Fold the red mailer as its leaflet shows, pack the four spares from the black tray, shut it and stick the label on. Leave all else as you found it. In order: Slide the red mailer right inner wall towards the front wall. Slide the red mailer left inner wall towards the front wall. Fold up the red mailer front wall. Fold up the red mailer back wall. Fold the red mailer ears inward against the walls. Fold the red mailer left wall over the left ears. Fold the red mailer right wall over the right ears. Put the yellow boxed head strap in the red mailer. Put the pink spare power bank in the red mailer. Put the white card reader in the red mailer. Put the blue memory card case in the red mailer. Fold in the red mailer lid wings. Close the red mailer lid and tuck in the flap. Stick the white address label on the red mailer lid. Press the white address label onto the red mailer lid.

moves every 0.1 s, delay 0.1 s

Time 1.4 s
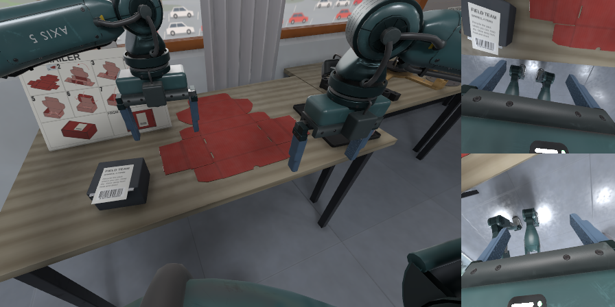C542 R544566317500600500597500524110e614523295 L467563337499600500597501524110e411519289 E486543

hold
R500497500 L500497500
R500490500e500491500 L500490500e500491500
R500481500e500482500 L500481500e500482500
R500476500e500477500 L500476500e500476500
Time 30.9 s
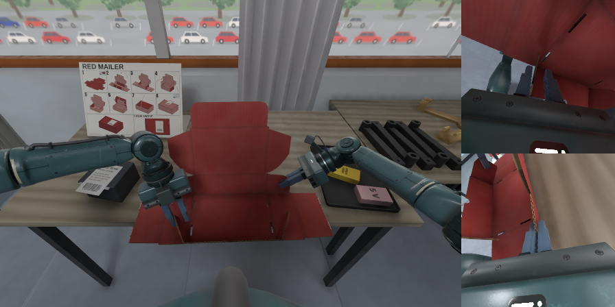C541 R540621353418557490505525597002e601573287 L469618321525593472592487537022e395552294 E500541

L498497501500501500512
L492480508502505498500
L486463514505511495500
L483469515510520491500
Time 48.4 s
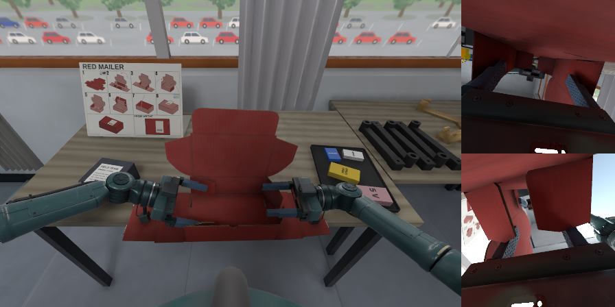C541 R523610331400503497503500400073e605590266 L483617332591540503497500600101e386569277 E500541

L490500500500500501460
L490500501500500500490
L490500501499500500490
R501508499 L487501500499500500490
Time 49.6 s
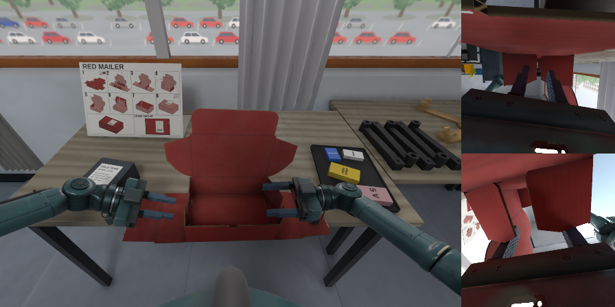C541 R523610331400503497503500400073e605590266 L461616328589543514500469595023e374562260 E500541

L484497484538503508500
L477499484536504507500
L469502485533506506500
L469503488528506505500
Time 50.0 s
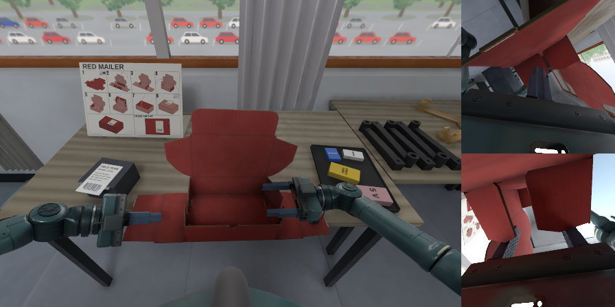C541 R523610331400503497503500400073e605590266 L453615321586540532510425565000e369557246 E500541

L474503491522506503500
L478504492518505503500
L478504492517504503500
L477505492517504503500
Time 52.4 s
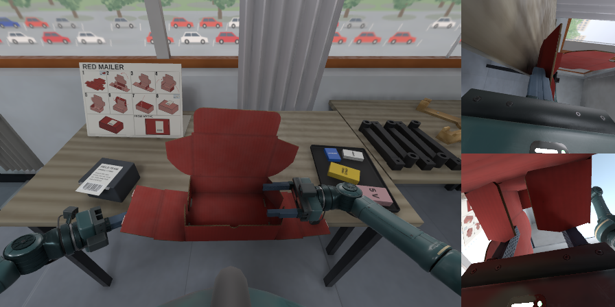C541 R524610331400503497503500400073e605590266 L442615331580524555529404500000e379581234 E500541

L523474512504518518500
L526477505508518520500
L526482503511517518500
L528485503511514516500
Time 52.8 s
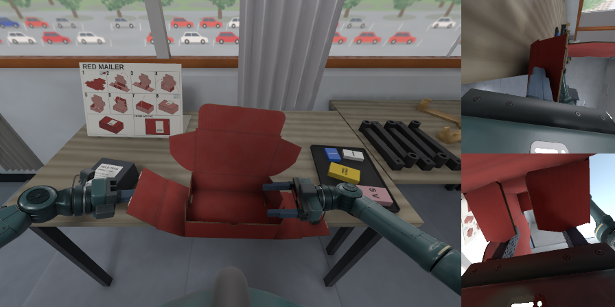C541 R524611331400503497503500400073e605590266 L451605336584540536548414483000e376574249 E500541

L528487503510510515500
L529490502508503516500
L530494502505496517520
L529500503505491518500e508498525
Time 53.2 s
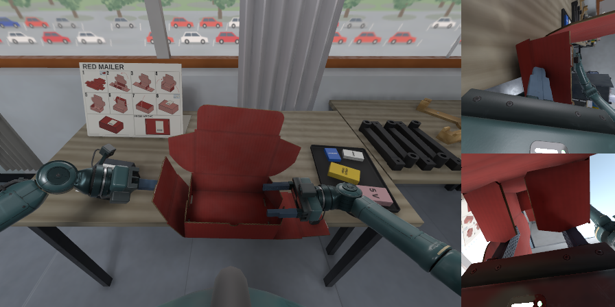C541 R524611331400503497503500400073e605590266 L462600336578553533562429467000e377572256 E500541

L526507504505489520540
L519512504504487521538
L512514504503485522534
L508515503502485522500
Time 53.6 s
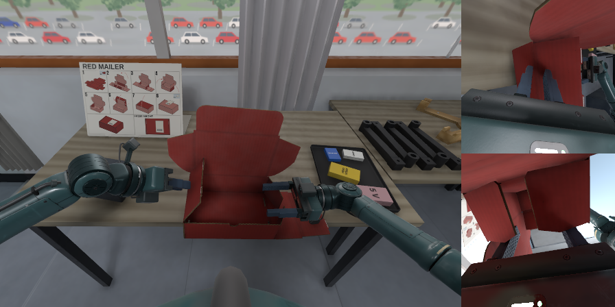C541 R524610331400503497503500400073e605590266 L472602337551571549586455476029e386577269 E500541

L505517501501486521500
L502518500500485522500
L501518498499485522500
L501519499497488517500
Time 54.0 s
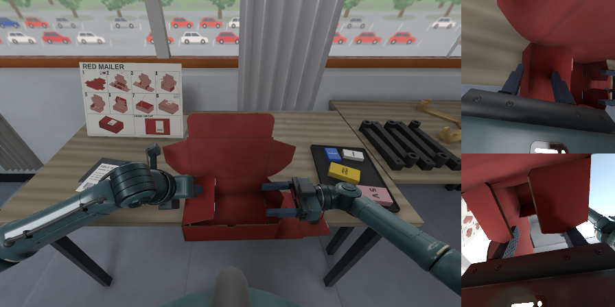C541 R523610331400503497503500400073e605590266 L474608337516580558599485495050e400584280 E500541

R503508499 L500521500496492512494
R502502499 L499524502495495507500
R502496499 L499524503494498503485
R502495499 L499523504493499501500
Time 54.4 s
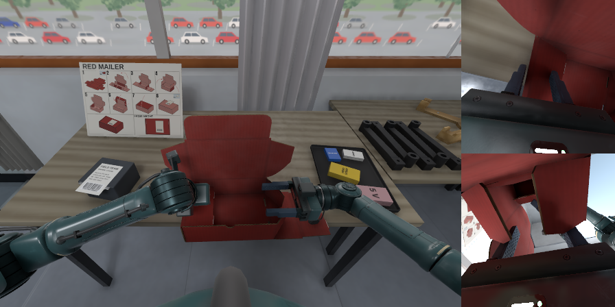C541 R523610331400504497503499400073e606589265 L475616337498583555600499506040e407587283 E500541

L498523503492500500500
L497523503491500500500
L496522502491500499500
L498514501494500500500
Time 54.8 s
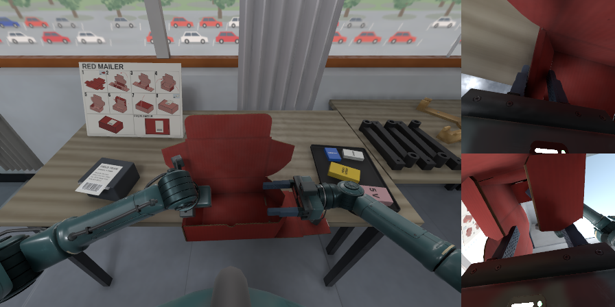C541 R524609331400504497503500400073e606589265 L474624339497589545600500506033e408588283 E500541

L498506501498500500475
L498500500
L496498500
L494498500501500501500e495496500
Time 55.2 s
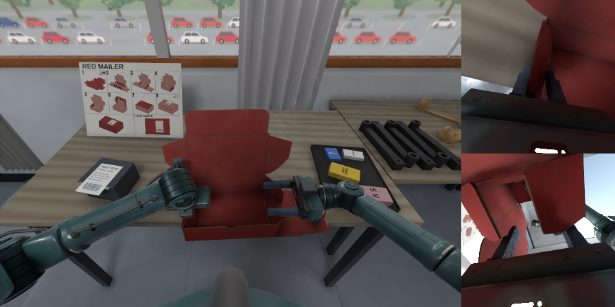C541 R524609331400504497503500400073e606589265 L473626339499590543600499506026e408588282 E500541

L494497500503500502500e494496500
L496496500
hold
hold
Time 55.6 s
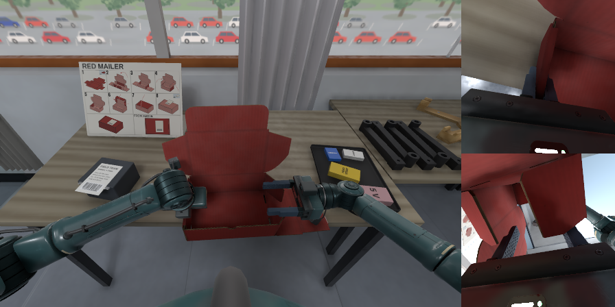C541 R524609331400503497503500400073e606589265 L471625339497589545600500505009e406587282 E500541

R500500500 L501500500500500500496
L501500500500500500508
hold
hold
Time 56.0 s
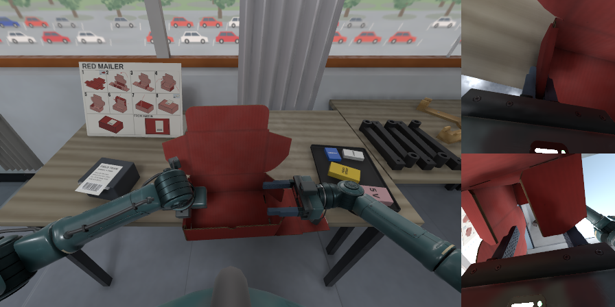C541 R524608331400504497503500400073e606589265 L471625339497589545600501506009e406587282 E500541

hold
hold
hold
hold
L500505500
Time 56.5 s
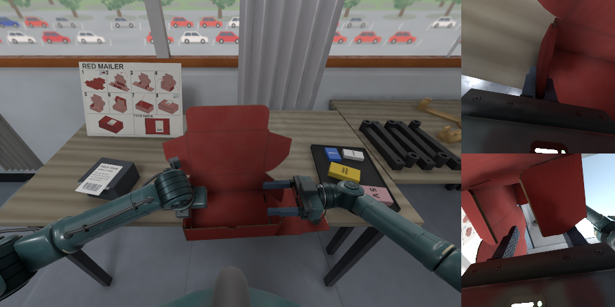C541 R524608331400504497503500400073e606589265 L471625339497589545600501505009e406587282 E500541

L499510500
L499512500
L499515499
L499515499500500500500
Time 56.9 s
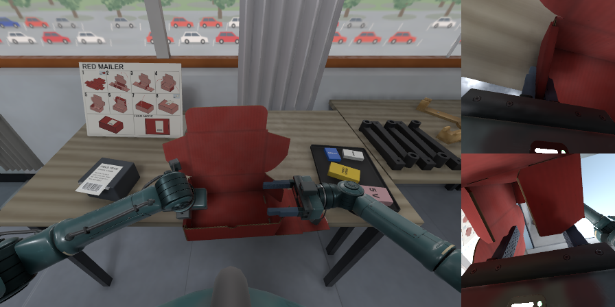C541 R524608331400504497503500400073e606589266 L471627339497589545600500506009e406587282 E500541

L499517499
L499519499
L499520499
L499520500
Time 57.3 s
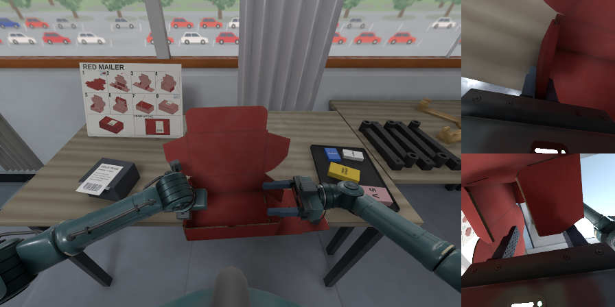C541 R523609331400503497503500400073e606589266 L471628339498590544600500506010e406588282 E500541

hold
hold
hold
hold
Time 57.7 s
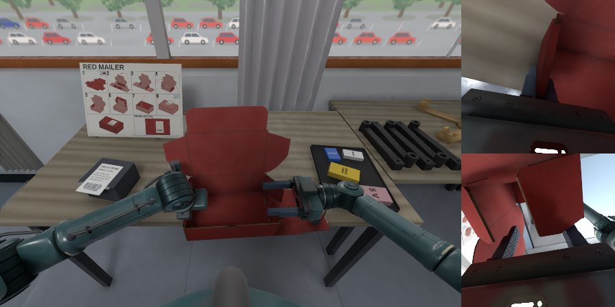C541 R523609331400503497503500400073e606589266 L471628339498590543600500506010e406588282 E500541

hold
hold
hold
R500496502 L499507501
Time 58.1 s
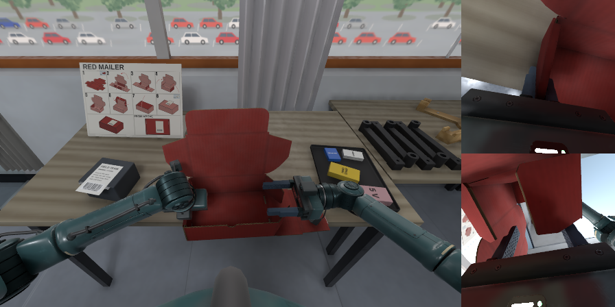C541 R523608331400503497503500400073e606589266 L471628339498590543600500505009e406588282 E500541

R500492502 L499498501503499500490
R500493501 L499496501503499500500
L499496501
hold
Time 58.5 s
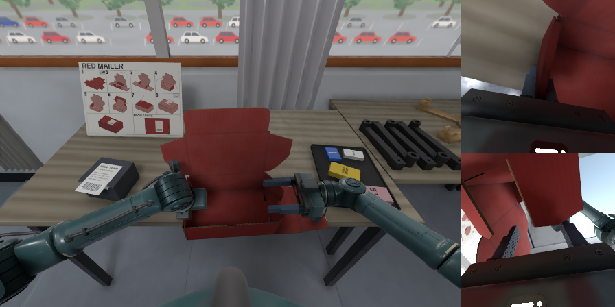C541 R524606331400504497503500400073e607588265 L471627339497589545600500506009e406588281 E500541

R504501500500500499500 L500499501500501500500
R526505501500501495500 L501500503500504500500
R547510503500503491500 L501500505500506500500
R545522502500503490500 L501500504500505500500
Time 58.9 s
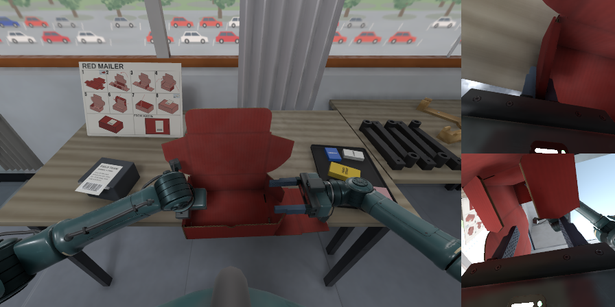C541 R531607331400508498502500400073e609586264 L472627339499589545600500502009e406587281 E500541

R527530501500502492500
R500524500 L500500500
R478510501
R467502500e491505507
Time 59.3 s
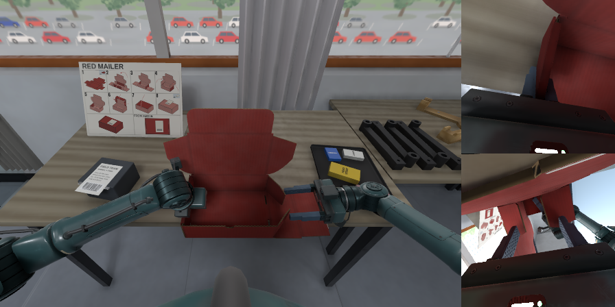C541 R536617332401517501499500400073e611585263 L471627340500589545600501499009e405587281 E500541

R466500500500500500537 L500500500500500499500
R472500500
R476500500
R482501500
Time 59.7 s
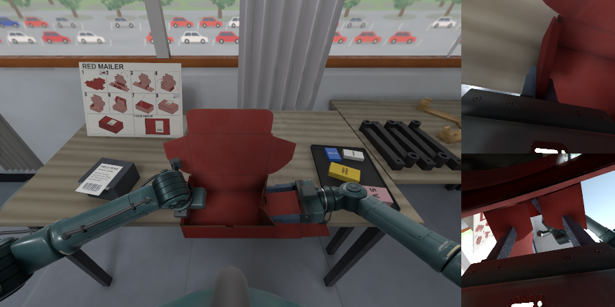C541 R524617332402517501499500400095e607588265 L471627340500589545600500499009e405587281 E500541

R487500500
R489500499
R489500499
R489500499
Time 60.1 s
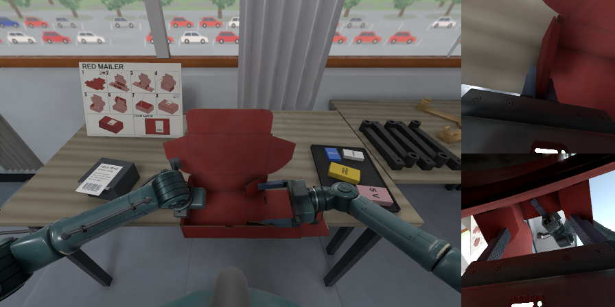C541 R520617332402517501499500400110e606589266 L471627340500589545600500499009e405587281 E500541

R490500500
hold
R498500500
hold
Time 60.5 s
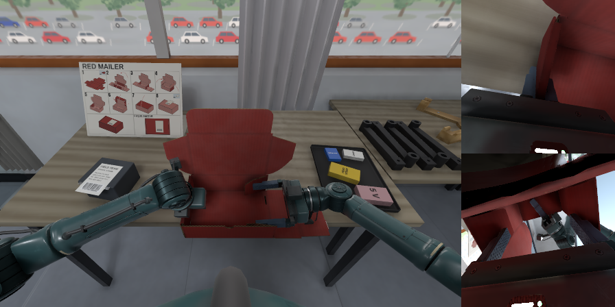C541 R517617332401517501499500400110e605589267 L471627340500589545600500499009e405587281 E500541

hold
R503501500500500500460
R507501500500500500490
R510500500500500500490
R511500501500500500490
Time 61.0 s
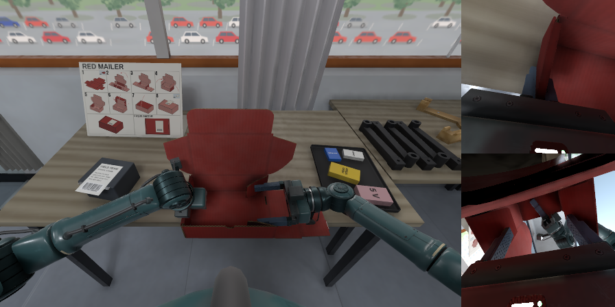C541 R519617332401517501499500400100e605589266 L472627340500589545600500499009e405587281 E500541

R510500500500500500460
R510500500500500500490
R513500499500500500490
R518501500500500500490
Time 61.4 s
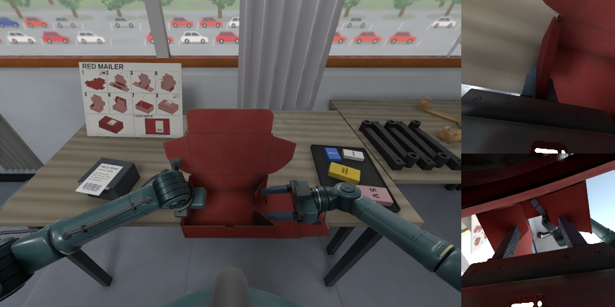C541 R523617332401517501499500400067e607588265 L471627340500589545600500499009e405587281 E500541

R524501500500500500460
R528500500502500499460
R531500496510499497460
R533500491519499495460e519488484
